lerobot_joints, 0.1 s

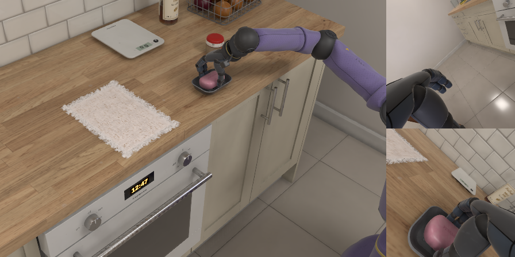R joints 61 108 -33 82 66 -89 68, 382 -770 943, 0 -1 -100, 1 -100 1, 50, tips 17 6 106, 26 71 106, 7 71 106. L joints 121 6 -67 111 72 -116 95, 476 -21 972, 0 0 -100, -100 0 0, 83, tips 17 11 104, 26 -92 107, 7 -92 107. Torso joints 127. Camera 1388 41 1842, -57 -50 -65, -69 72 5
{"right_j1.pos": 61.2, "right_j2.pos": 107.9, "right_j3.pos": -32.8, "right_j4.pos": 82.0, "right_j5.pos": 66.1, "right_j6.pos": -89.3, "right_j7.pos": 67.9, "right_grip.pos": 60, "right_thumb_x.pos": 17.1, "right_thumb_y.pos": 6.3, "right_thumb_z.pos": 105.8, "right_index_x.pos": 26.3, "right_index_y.pos": 71.4, "right_index_z.pos": 106.3, "right_middle_x.pos": 7.2, "right_middle_y.pos": 71.4, "right_middle_z.pos": 106.3, "left_j1.pos": 120.8, "left_j2.pos": 6.2, "left_j3.pos": -67.1, "left_j4.pos": 110.7, "left_j5.pos": 72.2, "left_j6.pos": -115.9, "left_j7.pos": 95.3, "left_grip.pos": 100, "left_thumb_x.pos": 16.8, "left_thumb_y.pos": 10.8, "left_thumb_z.pos": 104.2, "left_index_x.pos": 26.3, "left_index_y.pos": -91.8, "left_index_z.pos": 106.5, "left_middle_x.pos": 7.2, "left_middle_y.pos": -91.8, "left_middle_z.pos": 106.5, "t1.pos": 127.5}

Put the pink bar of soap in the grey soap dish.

{"right_j1.pos": 61.1, "right_j2.pos": 107.7, "right_j3.pos": -33.1, "right_j4.pos": 82.0, "right_j5.pos": 66.1, "right_j6.pos": -89.2, "right_j7.pos": 68.1, "right_grip.pos": 42, "right_thumb_x.pos": 17.1, "right_thumb_y.pos": 14.3, "right_thumb_z.pos": 105.3, "right_index_x.pos": 26.3, "right_index_y.pos": 65.9, "right_index_z.pos": 105.8, "right_middle_x.pos": 7.2, "right_middle_y.pos": 68.9, "right_middle_z.pos": 106.3, "left_j1.pos": 120.8, "left_j2.pos": 6.2, "left_j3.pos": -67.1, "left_j4.pos": 110.6, "left_j5.pos": 72.2, "left_j6.pos": -115.9, "left_j7.pos": 95.3, "left_grip.pos": 100, "left_thumb_x.pos": 16.8, "left_thumb_y.pos": 10.8, "left_thumb_z.pos": 104.2, "left_index_x.pos": 26.3, "left_index_y.pos": -91.8, "left_index_z.pos": 106.5, "left_middle_x.pos": 7.2, "left_middle_y.pos": -91.8, "left_middle_z.pos": 106.5, "t1.pos": 127.3}
